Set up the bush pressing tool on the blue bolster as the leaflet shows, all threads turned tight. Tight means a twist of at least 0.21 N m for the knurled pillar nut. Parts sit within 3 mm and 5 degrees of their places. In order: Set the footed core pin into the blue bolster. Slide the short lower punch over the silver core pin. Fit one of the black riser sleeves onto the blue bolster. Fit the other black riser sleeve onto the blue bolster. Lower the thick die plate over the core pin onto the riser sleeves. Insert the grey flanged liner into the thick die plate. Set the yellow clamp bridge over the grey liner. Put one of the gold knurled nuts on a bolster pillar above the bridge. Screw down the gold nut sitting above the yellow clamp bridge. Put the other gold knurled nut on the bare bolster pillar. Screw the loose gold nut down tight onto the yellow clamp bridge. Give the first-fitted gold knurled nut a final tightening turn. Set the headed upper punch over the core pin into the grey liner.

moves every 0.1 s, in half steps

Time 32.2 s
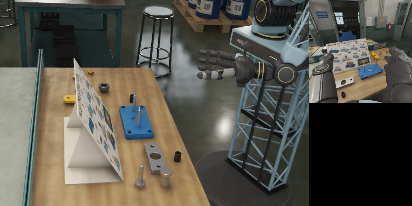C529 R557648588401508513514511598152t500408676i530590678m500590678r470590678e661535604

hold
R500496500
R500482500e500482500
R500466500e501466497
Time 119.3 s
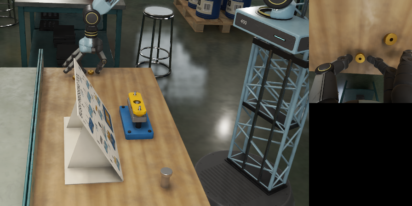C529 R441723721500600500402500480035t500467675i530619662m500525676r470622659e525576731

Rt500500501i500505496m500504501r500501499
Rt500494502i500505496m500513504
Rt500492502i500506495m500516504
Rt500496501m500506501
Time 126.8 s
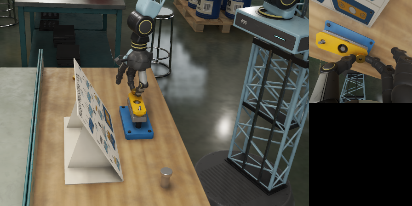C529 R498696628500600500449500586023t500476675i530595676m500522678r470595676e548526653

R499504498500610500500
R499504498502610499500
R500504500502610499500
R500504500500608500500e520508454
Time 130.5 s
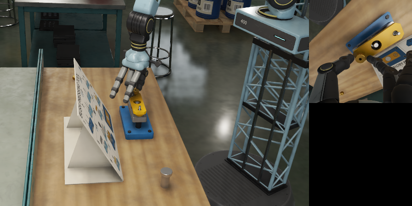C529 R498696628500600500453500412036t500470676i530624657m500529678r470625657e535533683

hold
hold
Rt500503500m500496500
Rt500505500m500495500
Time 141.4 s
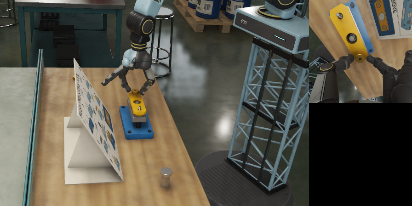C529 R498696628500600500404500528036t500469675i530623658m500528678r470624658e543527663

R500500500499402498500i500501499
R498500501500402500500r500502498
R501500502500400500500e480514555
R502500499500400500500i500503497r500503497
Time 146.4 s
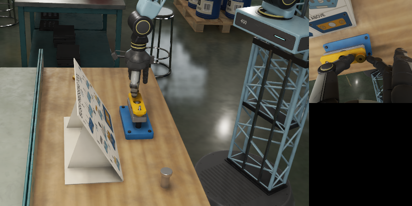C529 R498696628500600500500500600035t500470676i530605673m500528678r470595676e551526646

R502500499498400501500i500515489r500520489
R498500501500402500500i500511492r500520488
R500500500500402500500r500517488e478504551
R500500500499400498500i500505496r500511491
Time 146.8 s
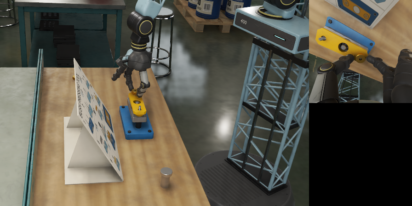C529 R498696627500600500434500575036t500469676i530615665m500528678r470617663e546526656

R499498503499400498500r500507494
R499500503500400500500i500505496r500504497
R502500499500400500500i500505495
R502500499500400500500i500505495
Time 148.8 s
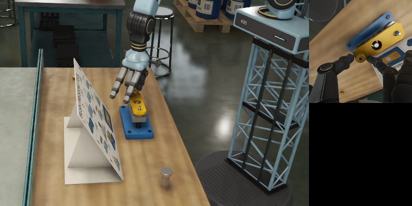C529 R498696628500600501453501412036t500469676i530623658m500528678r470625657e536532682

hold
Rm500495500
R500498500500504500500t500504500m500499500
R500498500500514500500t500501500m500499500
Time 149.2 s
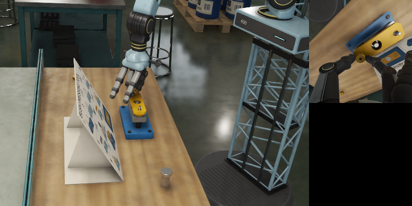C529 R498696628500600501452500412028t500473676i530625657m500524678r470625657e536532682

R500500500500528500500t500507498i500497503m500488496r500498501
R500500500500558500500t500513495i500493506m500477491r500495505e507492480
R500500500500588500500t500518493m500471487r500493506
R501498502500602500500i500492506m500473488r500492506
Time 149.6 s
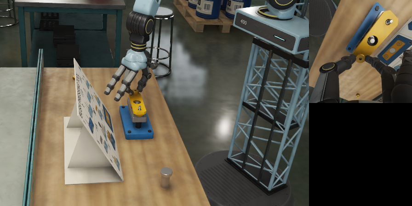C529 R498696628500600500422500438023t500475675i530619662m500522677r470620661e537531677

R502498499500606500500t500518493i500492506m500472488r500492506
R502498499500606500500i500492506r500492506
R500498500500606500500i500492505r500492505
R502498499500606500500i500492505r500492505
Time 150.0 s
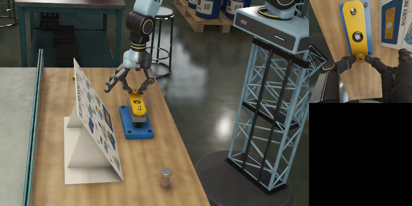C529 R498696628500600500401500510023t500476675i530610668m500522677r470610668e542528666

R502498499500604500500i500492505r500492505e520490454
R502498499500604500500i500492505r500492505
R502498499500604500500
R502498499502606499500
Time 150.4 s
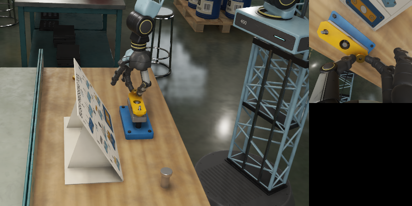C529 R498696628500600499436501576023t500476675i530601674m500522677r470601674e546526656

R502498499502606499500e521498452
R500498500500604500500
R502498499500604500500
R502498499500606500500
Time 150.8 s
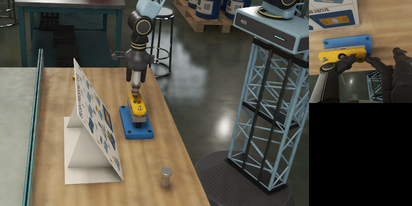C529 R498696628500600499507501600023t500476675i530600675m500522677r470599675e551526647

R502498499502602499500e523502451
R500498500502588499500
R500498500500570500500
R502496499501542502500
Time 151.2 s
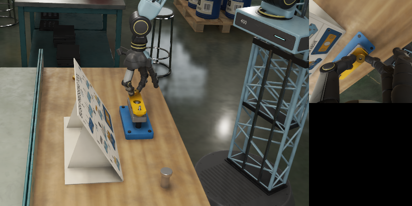C529 R498696628500600499566500575023t500476675i530599675m500522677r470599675e555527638

hold
hold
hold
Rt500509497m500485495
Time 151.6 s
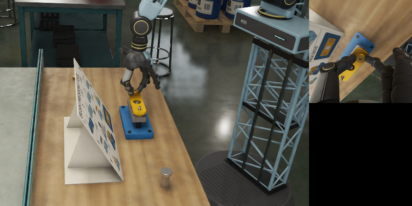C529 R498696628500600500571500570023t500476675i530599675m500522677r470599675e556527636

R500498500500496500500t500501500m500499500
R500498500500492500500t500499500m500501500
R500498500500484500500
R500498500500464500500t500499499m500500499
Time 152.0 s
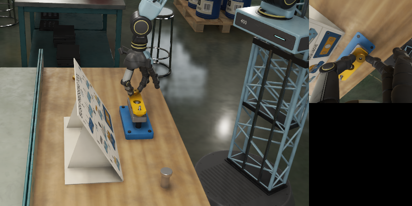C529 R498696628500600500568500573027t500474675i530599675m500524678r470599675e555527637

R501500502500440500500m500500499
R501500502500418500500t500497500m500502500e478494547
R500500500499406498500t500496500m500502500
R498500501499400498500t500497500i500502499r500502499
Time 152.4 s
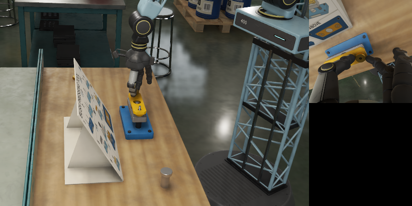C529 R498696628500600500518500598031t500472675i530599675m500526678r470599675e552526645

R500500500498400501500i500513492m500502500r500513492
R500500500498400501500t500499501i500519488m500502500r500514491
R501500502500400500500i500517488r500514491
R500500500499400498500i500511491r500513490
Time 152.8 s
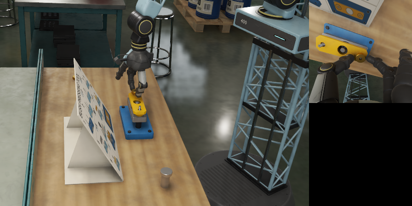C529 R498696628500600500448500585035t500469676i530616664m500528678r470613667e547526653

R500500500499402498500i500508493r500511491
R500500500500402500500e477506554
R500500500500400500500i500504497r500504496
R500500500500400500500r500502498
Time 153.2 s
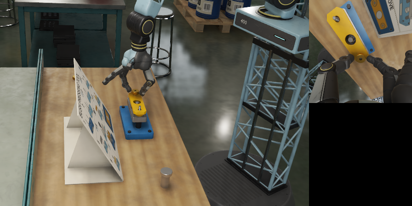C529 R498696628500600501404500528036t500469676i530624657m500528678r470623658e543527664

R500500500499402498500
R500500500499402498500
R499498503500400500500
R501500502498400501500
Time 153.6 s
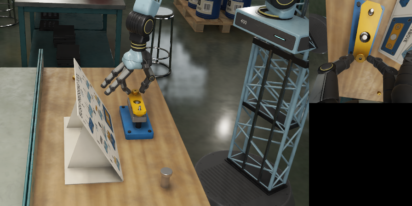C529 R498696628500600501410500457036t500469676i530625657m500528678r470624657e539529673

R500500500500406500500e480520555
R498500501500426500500
R498500501499450498500
R502500499499470498500
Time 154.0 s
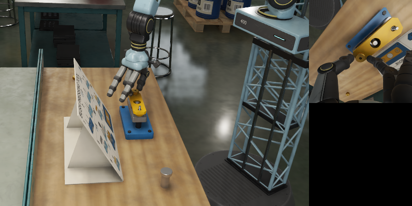C529 R498696628500600500446500416036t500469676i530625657m500528678r470624657e536532683

R502500499500482500500
hold
R500500500500498500500
hold
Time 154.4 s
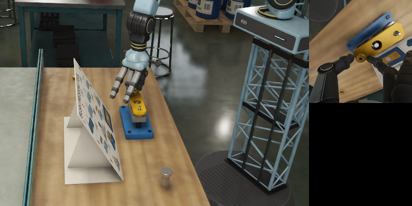C529 R498696628500600500453500412036t500469676i530625657m500528678r470624657e535533684

hold
hold
Rt500502500m500499500
Rt500505500m500496500
R500500500500502500500t500505500
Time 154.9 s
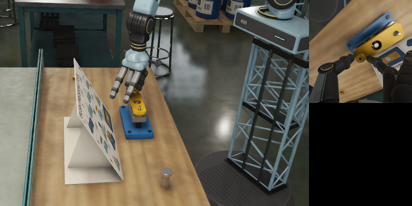C529 R498696628500600500453500412035t500470676i530625657m500528678r470624657e535533684

R501500502500504500500t500505500m500496500
R500498500500512500500t500502500m500496500
R500498500500528500500t500501500m500500501
R500500500500560500500t500507498i500498501m500489497r500498502
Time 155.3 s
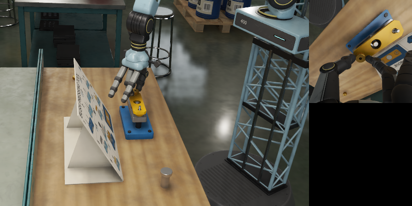C529 R498696628500600500444500417028t500474676i530625657m500525678r470624657e536532682

R502500499500588500500t500514495i500495504m500479492r500493506
R502500499500602500500t500519492i500493506m500472487
R502498499500606500500i500492506m500473488r500492506e520484450
R502498499500606500500t500519493i500492506m500472488r500492506
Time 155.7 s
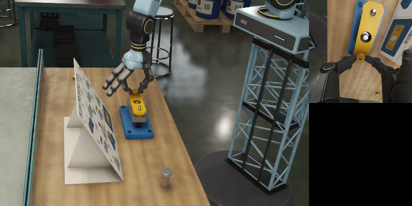C529 R498696628500600500404500472023t500476675i530618663m500522677r470617663e540529672

R499498498500606500500i500492506r500492506
R499498498500604500500i500492505r500492505
R499498498500604500500i500492505r500492505e521490452
R500498500502604499500i500492505r500492505
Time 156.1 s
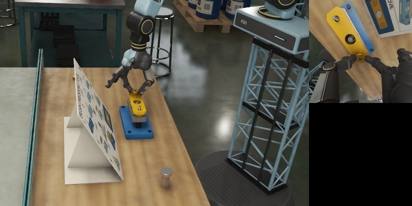C529 R498696628500600499411501546023t500476675i530607670m500522677r470607670e544527662

R500498500502606499500i500492505r500492505
R499498498500606500500i500492504r500492504e521494452
R500498500501604502500
R500498500503604501500e522498453
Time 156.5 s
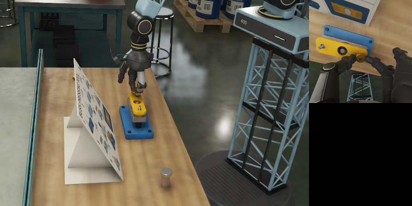C529 R498696628500600499469501595023t500476675i530598675m500522677r470598675e548526651

R500498500502606499500i500496501r500497501
R500498500500606500500
R500498500500602500500
R500498500500588500500
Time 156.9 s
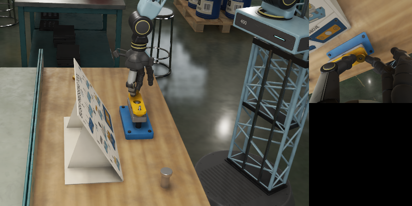C529 R498696628500600500544500590023t500476675i530594676m500522677r470595676e553526642

R500498500500570500500
R501496502500540500500
hold
hold
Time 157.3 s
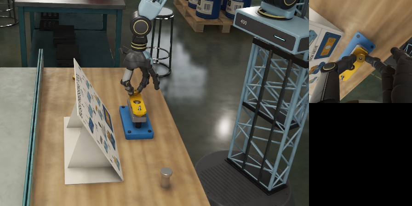C529 R498696628500600499571500571023t500476675i530594676m500522677r470595676e555527637

hold
R500498500501500502500
Rt500510497m500485495
Rt500499500m500499500
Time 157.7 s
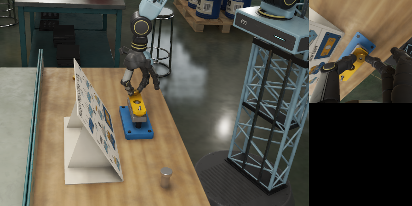C529 R498696628499600500571501571023t500476676i530594676m500523678r470595676e555527637

R501498502500496500500m500501500
R501498502500490500500t500499500
R501498502500474500500
R500500500500450500500t500499500i500502499m500501500r500502499
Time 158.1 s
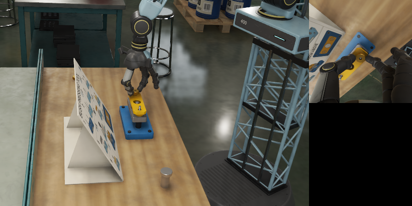C529 R498696628499600500564501577028t500474676i530594676m500524678r470595676e555527638

R500500500500424500500t500496500i500504498m500504500r500504498
R500500500500404500500t500496499
R500500500500392500500i500506498r500506497e474496556
R500500500500386500500t500498500i500516492r500514492
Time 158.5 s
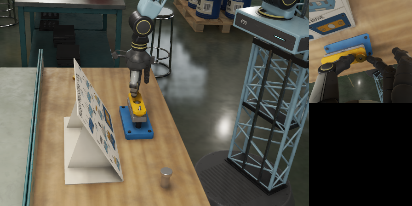C529 R498696628500600500504500600035t500470675i530599674m500528678r470599674e551526646

R498498501499386498500i500519489r500516490
R500498500499386498500i500516489r500515490
R500500500500386500500i500512491r500512492
R501500502500386500500i500508493r500508494e475506558
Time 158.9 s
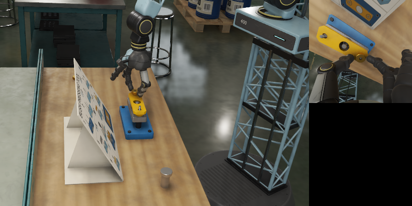C529 R498696628500600500428500570036t500469676i530619662m500528678r470618662e546526657

R500500500500388500500r500506495
R498500501499388498500i500502498
R500500500499388498500i500503497r500505496
R500500500499386498500i500503497
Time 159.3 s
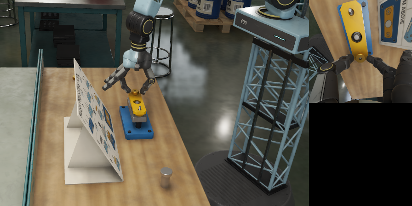C529 R498696628500600500400500494036t500469676i530620661m500528678r470621661e541528668

R501500502500388500500i500505496r500505496e477516561
R501500502498390501500i500505496r500502498
R501500502498404501500
R500500500500432500500i500503497r500501499
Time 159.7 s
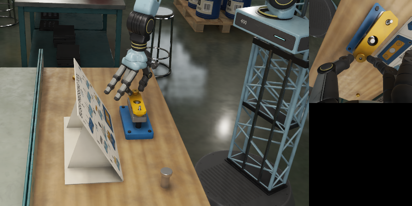C529 R498696628500600500428500431036t500469676i530623659m500528678r470624658e537531680

R499500498500458500500
R500500500499476498500
R500500500499488498500
R500500500500494500500
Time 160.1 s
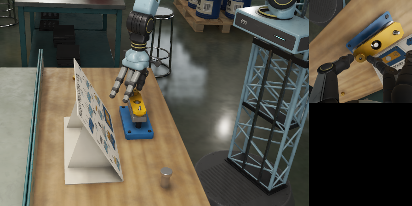C529 R498696628500600500452500412036t500469676i530624657m500528678r470623658e535533684

R500500500
hold
hold
hold
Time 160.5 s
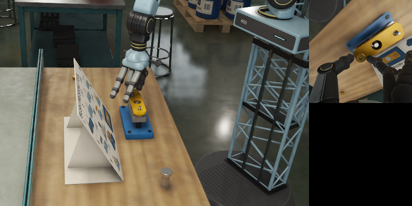C529 R498696628500600500453500412036t500469676i530624657m500528678r470623658e535533683

hold
Rt500503500m500497500
R500500500500502500500t500505500m500495500
Rt500505500m500495500
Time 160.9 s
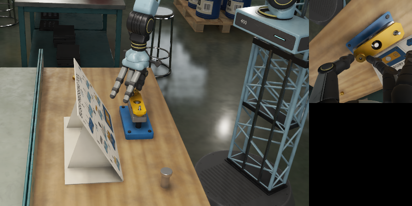C529 R498696628500600500452500412032t500471676i530624657m500526678r470623658e535533683

R500500500500504500500t500505500m500495500
R500500500500512500500t500505500m500499500
R500500500500528500500t500504499i500499501m500494498r500501499
R500500500500560500500t500510496i500494505m500482493r500498502
